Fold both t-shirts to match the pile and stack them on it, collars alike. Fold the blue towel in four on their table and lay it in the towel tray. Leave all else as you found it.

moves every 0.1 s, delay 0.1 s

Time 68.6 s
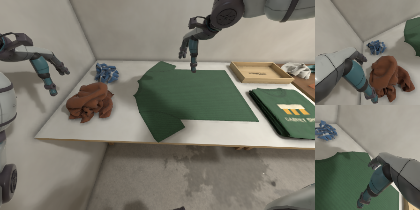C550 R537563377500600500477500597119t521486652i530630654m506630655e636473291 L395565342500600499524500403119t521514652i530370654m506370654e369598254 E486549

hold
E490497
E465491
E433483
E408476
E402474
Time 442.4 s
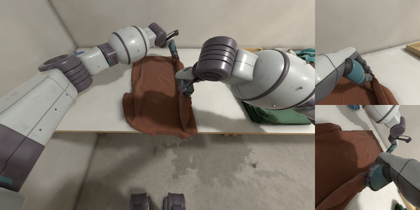C555 R534594335526596500460511591000t520545653i530562655m508561654e640562287 L530603436547588503494507400000t523455654i531436655m505439654e421558326 E500555

Re507473502
Re506473502
Re505473502
Re504472502
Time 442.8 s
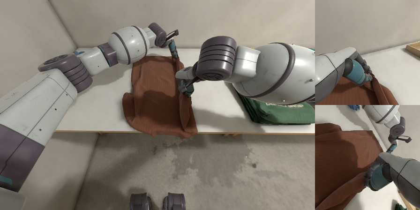C555 R534593335526597500460511591000t520545653i529562655m508561654e642554287 L530603436547588503494507400000t523455654i531436655m505439654e421558326 E500555

Re505473501
Re504473501
Re503474501
Re502478501
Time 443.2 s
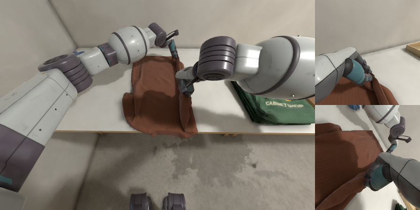C555 R534593335526597500460511591000t520545653i529562655m508561654e644540288 L530603436547588503494507400000t523455654i531436655m505439654e421558326 E500555

hold
hold
hold
hold
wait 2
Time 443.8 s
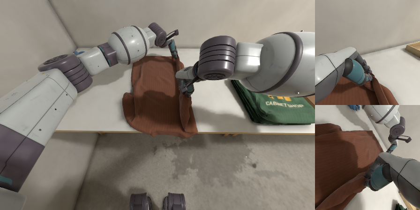C555 R534593335526597500460511591000t520545653i529562655m508561654e645537288 L530603436547588503494507400000t523455654i531436655m505439654e421558326 E500555

hold
R497500500500500499500
R494500500500500498500 L500501500500500499500
R488502499500500496500 L499502501
R484503499500500495500 L498503501500500498500
R480504499500500494500 L498504501500500497500
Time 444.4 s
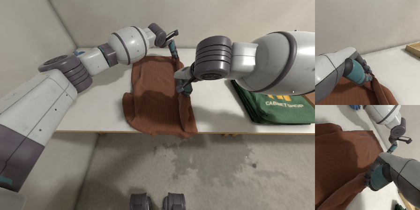C555 R531594335529596500461512591000t520545653i529562655m508561654e639538295 L529603436548588503494507400000t523455654i531436655m505439654e420559326 E500555

R479505499500500493500 L498505500500501497500
R479506498500500492500e467498530 L499504501500501497500
R480507498500500492500e467497528 L499503501500500497500
R481508498500500493500 L499504501500500497500
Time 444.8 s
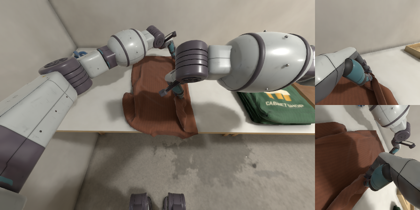C555 R523596334539592500462516591000t520545653i529562655m508561654e626537306 L529605436552586502493507400000t523455654i531436655m505439654e420561325 E500555

R482509498501501493500 L498504501500500497500
R484510498502502493500 L498505501
R484511498502503494500 L499505500500500498500
R484513497501503494500e468495519 L499505500500500498500
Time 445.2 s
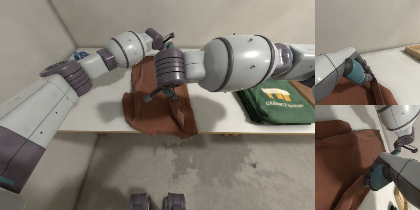C555 R517599334546589500465518592000t520545653i529562655m508561654e617539313 L529606436554584502493507400000t523455654i531436655m505439654e419563325 E500555

R485514497501503493500e466484520 L499505500500500498500
R486513498502502493500e467477519 L499504501500500498500
R488512498501502495500e471479515 L499505500500500498500
R492509499501502497500e478484510
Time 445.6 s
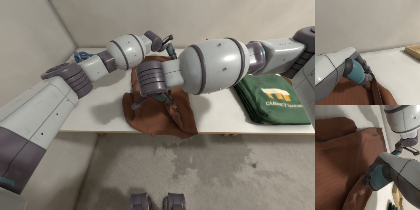C555 R511605333555583500471519594000t520545653i529562655m508561654e600532322 L529608437557582502493507400000t523455654i531436655m505439653e419565324 E500555

R496506499501501498500e486487506 L500501500
L501500500
hold
R500500500
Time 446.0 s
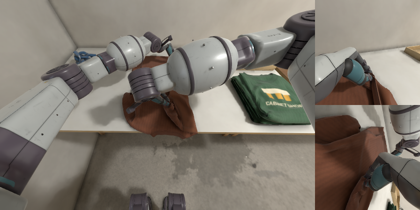C555 R510607332558582500473519594000t520545653i529562655m508561654e597529324 L528609437557582502493507400000t523455654i531436655m505439653e418565324 E500555

hold
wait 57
Rt506535485i499476489 Lt503463484i497526488
Rt504522491i500489495m498499497 Lt501476490i498513494m501499498
Rt502497499i500513501m498519501 Lt499503498i499490500m501486500
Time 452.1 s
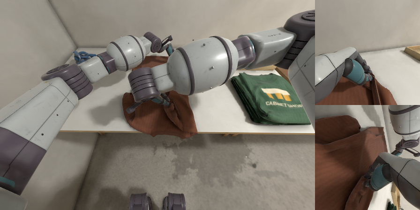C555 R509607332557582500473519594000t520545653i530562655m508562654e597529324 L528609436557582502493507400000t523455654i530435656m505439653e418565324 E500555

Rt501479500i500527501m498532502 Lt499522500i499478499m501473501
Rt501473501i499531499m499526501 Lt499527501i499474500m501476501
Rm499517499 Lt499523500i500478499m500481501
Rt500491500i500510499 Lt499509499m500489500
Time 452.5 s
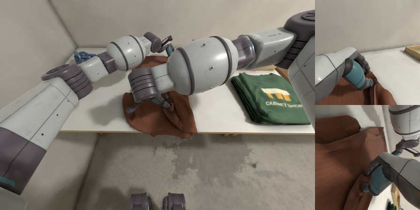C555 R509607332557582500473519594049t521523653i529593655m506592655e597529324 L528609436557582502493507400047t522478654i530409655m506411654e418565324 E500555

Rt500498500i500502500m500503500 Lt500501499
Lt500499500i500499500m500498500
hold
hold
hold
Lt500499500
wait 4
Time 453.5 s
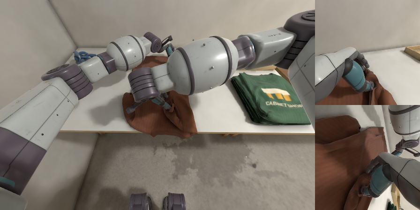C555 R509607332557582500473519594053t521521653i530595655m506595655e597529324 L529609436557582502493507400052t521478653i530406654m506406654e418565324 E500555

R498498500e497494501 L499498500
R496495500e493487502 L498495500
R493490500e488476503 L495490500
R490485499e485467504 L493485500
R487478500e482461503 L489478500
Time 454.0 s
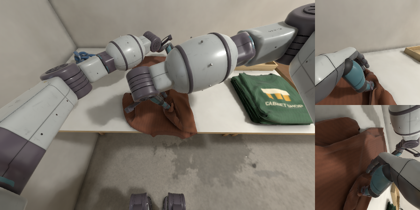C555 R508606332557582500473519594053t521521653i530595655m506595655e594525325 L528608437557582502493507400052t521478653i530406654m506406654e417565324 E500555

R486474500e487478502 L484475499
R492470502500501504500 L477468498500500503500
R501474502500502507500 L473473494499500508500
R509476506501502510500 L471471491500500510500
